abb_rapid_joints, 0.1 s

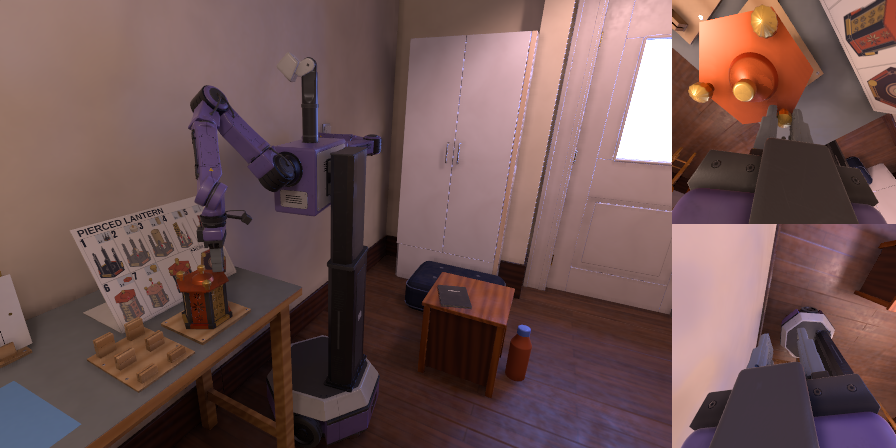R joints 85 124 98 129 58 112 -136, 269 -499 172, 0 0 -100, -96 -26 0, 36. L joints 143 12 -85 134 70 -54 -85, 101 546 144, 1 0 -100, 50 -87 0, 20. Torso joints 788. Base. Camera -535 1332 607, 32 -89 -33, -94 -34 1
T_ROB_R: MoveAbsJ [85.3,123.8,98.2,129.2,58.3,112.0,-136.0], vmax, fine, tool0;
T_ROB_R: g_MoveTo 35.6;
T_ROB_L: MoveAbsJ [142.5,11.8,-85.2,134.1,70.0,-53.9,-85.2], vmax, fine, tool0;
T_ROB_L: g_MoveTo 20.3;
Set_torso [787.7];
Set_base [0.0,0.0,0.0];

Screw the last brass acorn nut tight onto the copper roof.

T_ROB_R: MoveAbsJ [85.3,123.8,98.3,129.3,58.3,112.1,-136.1], vmax, fine, tool0;
T_ROB_L: MoveAbsJ [147.3,12.2,-85.1,133.9,63.7,-50.3,-117.1], vmax, fine, tool0;
T_ROB_L: g_MoveTo 0.1;
